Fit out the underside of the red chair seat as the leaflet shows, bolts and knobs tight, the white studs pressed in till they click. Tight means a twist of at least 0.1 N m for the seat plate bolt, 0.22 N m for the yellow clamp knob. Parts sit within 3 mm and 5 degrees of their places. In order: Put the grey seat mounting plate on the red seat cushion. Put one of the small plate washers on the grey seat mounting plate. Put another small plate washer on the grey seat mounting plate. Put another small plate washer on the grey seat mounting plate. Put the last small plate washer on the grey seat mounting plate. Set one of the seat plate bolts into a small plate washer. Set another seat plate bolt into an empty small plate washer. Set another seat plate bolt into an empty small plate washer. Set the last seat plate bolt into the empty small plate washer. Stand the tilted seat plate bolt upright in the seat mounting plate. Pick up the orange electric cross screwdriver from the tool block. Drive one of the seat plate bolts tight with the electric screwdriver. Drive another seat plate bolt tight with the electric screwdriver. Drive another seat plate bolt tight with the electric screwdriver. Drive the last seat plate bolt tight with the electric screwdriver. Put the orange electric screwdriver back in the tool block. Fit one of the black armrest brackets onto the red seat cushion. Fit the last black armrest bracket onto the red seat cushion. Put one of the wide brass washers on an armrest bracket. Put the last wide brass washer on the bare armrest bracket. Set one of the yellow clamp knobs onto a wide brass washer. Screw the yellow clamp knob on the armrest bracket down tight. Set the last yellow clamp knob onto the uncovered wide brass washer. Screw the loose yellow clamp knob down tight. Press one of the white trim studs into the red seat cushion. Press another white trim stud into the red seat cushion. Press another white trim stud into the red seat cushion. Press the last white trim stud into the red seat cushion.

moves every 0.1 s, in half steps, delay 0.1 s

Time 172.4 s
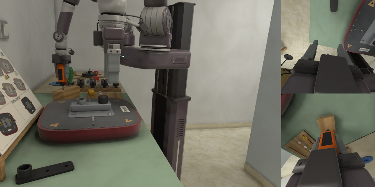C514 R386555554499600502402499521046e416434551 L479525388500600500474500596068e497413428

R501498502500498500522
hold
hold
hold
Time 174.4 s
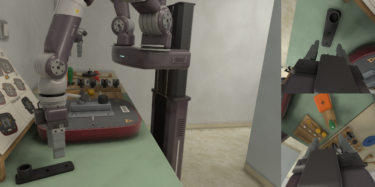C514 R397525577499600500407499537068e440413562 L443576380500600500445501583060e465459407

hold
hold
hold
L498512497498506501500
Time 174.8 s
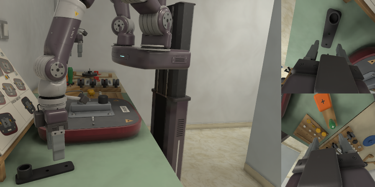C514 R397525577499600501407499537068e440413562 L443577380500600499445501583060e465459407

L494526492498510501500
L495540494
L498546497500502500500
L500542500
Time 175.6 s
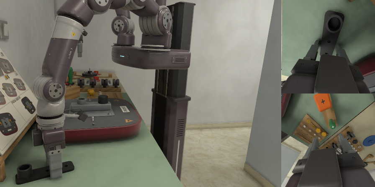C514 R397525577499600501407499537068e440413562 L441589379500600499449501586060e463471405

L503498500500500500460
L503498500500500500460
L503498500500500500460
L501498502500500500490
L501498502500500500490
L501498502500500500490
hold
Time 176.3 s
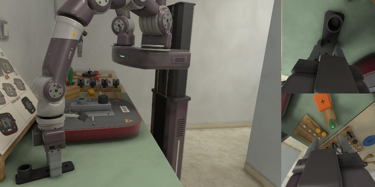C514 R397525577499600501407499537068e439413562 L441589379500600499449501586046e463471405

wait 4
L504480505
L507462515500494500500
L512446541498472501500
L520440568501450502500
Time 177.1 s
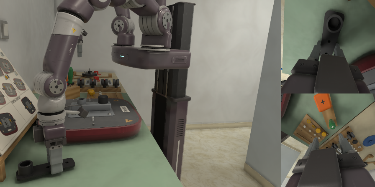C514 R397525577499600501407499537068e440413562 L442585381500600499445501583046e464463408

L526436586501438502500
L530438598500432500500
L530448601502430499500
L529462599503430500500
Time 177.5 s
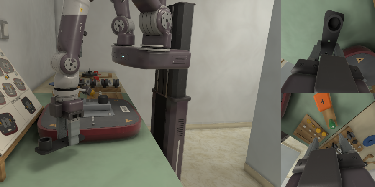C514 R397525577499600501407499537068e440413562 L447573397499600498416501555046e464450415

L530474598503430500500
L532480597500430500500
L528484592500436500500
L524488580500444500500
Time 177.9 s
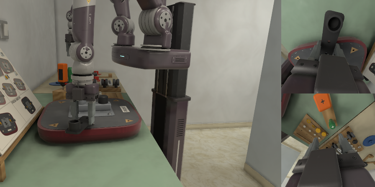C514 R397525577499600501407499537068e439413562 L454567421499600499400499500046e463440429

Re502500499 L519496557499458498500e486496534
L511504534502474499500e486506518
L505508516e489510506
L505510506500496500500e492512499
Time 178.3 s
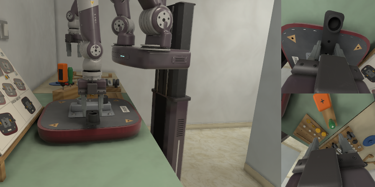C514 R397525577499600501407499537068e439413562 L457567432500600499403500474046e461440434

Le496508498
hold
hold
hold
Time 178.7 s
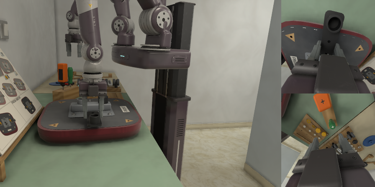C514 R397525577499600501407499537068e439413562 L457568432500600500404500473046e459441434

L502498499
L502502499
L502506499
L503508500
L503506500
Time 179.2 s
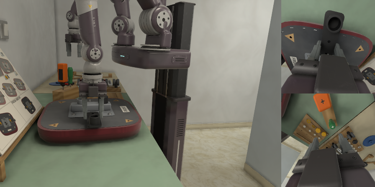C514 R397525577499600501407499537068e439413562 L457569432500600500404500473046e459442433

L503506500
L503506500
L503508500
L500508500
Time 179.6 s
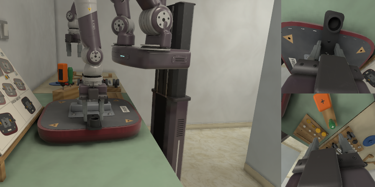C514 R397525577499600501407499537068e439413562 L457571432500600500404500473046e458444433

L500506500
L503506500
L503508500
L503508500
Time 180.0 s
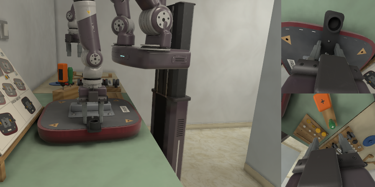C514 R397525577499600501407499537068e439413562 L457574432500600500404500473046e457447433

hold
L503498500
hold
hold
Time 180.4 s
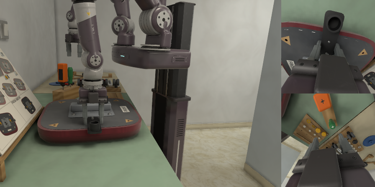C514 R397525577499600501407499537068e439413562 L457575432500600500404500473046e457448432

hold
hold
hold
L502498499500500500512
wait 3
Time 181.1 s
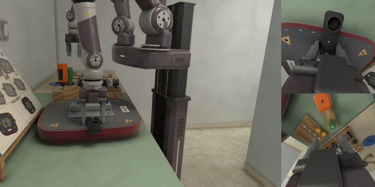C514 R397525577499600501407499537068e439413562 L457574432500600500404500473058e457447432

R501498494500498500500 L503494500
R492502476500494500500 L506478495500502500500
R479506453500490500500 L511460481500508500500
R465510426500482500500 L522444460500518500500
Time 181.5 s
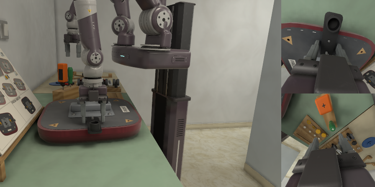C514 R394526572499600501406499533068e437414560 L458570430500600499403500475058e460443432

R456510408500478500500 L530434444500526500500
R456512405498478501500 L533432439500528500500
R457512409498478501500 L533434439500526500500
R468508433498482501500 L527452456500520500500
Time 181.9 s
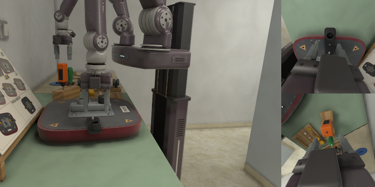C514 R385529552500600501402499517068e430418551 L464556417499600499400499494058e472429425

R485502468 L515478481
R497500492498498501492 Le480492475
R497504492498498501500 L506490495499502498500
R492508483498496501500 L507482487500506500500
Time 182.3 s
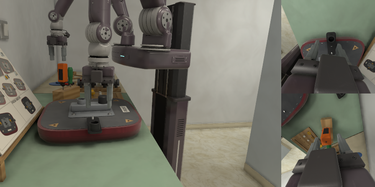C514 R382530547499600501401499513060e428419548 L466552415500600499400500499058e475427424

R489510476498494501500 L510476480500508500500
R489512473500494500500 L510478480501508502500
R489512473500494500500 L511480481500510500500
R488510474500494503500 L514480482499508498500
